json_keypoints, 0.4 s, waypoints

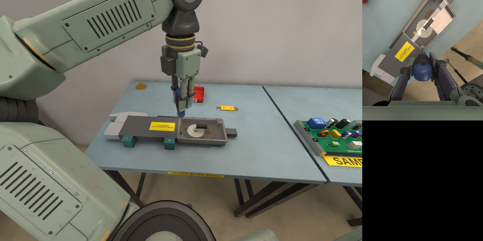R 546 -118 216, 0 -1 -100, -92 -38 0, 31. Base. Head -17 45. Camera 234 -24 458, 68 -21 -71, -29 -96 0
{"arm": {"points": [545.9, -117.7, 336.5, 569.2, -108.7, 216.4, 522.5, -128.0, 216.6]}, "base": [0.0, 0.0, 0.000], "head": [-0.296, 0.786]}

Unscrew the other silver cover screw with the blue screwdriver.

{"arm": {"points": [546.0, -117.8, 335.2, 548.9, -108.2, 215.2, 543.8, -127.6, 215.2]}, "base": [-0.1, 0.9, 0.000], "head": [-0.289, 0.776]}
